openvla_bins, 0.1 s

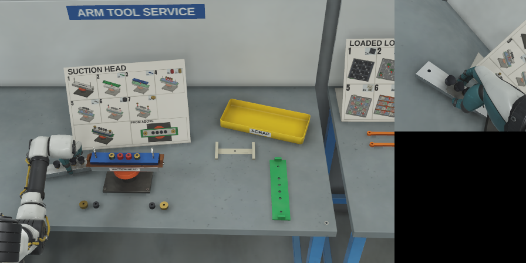R -442 120 1846, 5 72 70, -21 -67 71, 38, tips 15 21 124, 23 74 125, 6 74 125, -10 42 56, -22 42 51. Base. Camera 1379, -5 -71 -70

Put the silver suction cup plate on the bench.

128 129 129 128 128 128 60 125 113 136 128 137 131 128 135 131 128 128 128 128 128 128 128 128 128
